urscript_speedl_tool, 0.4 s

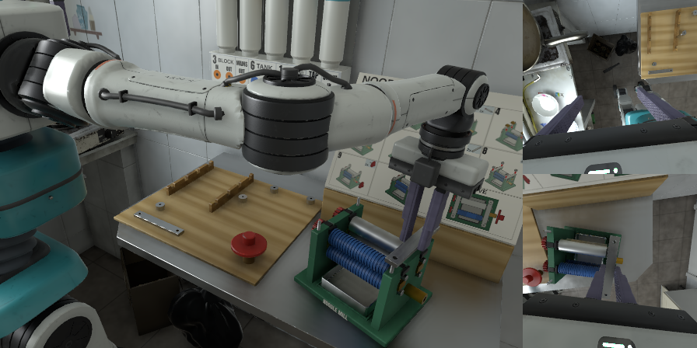R 275 395 513, 0 100 0, 68 1 -73, 21. L -523 172 958, 0 100 0, 87 0 -49, 128. Base. Camera 578, 1 47 88, 100 -2 0

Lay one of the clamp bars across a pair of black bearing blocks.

speedl(in_tool([0.000, 0.001, 0.041, 0.00, 0.00, 0.00]), a=5) # right
rq_move(255) # right
speedl(in_tool([0.000, 0.000, 0.000, 0.00, 0.00, 0.00]), a=5) # left
rq_move(0) # left
set_base([0.000, 0.000, 0.000])
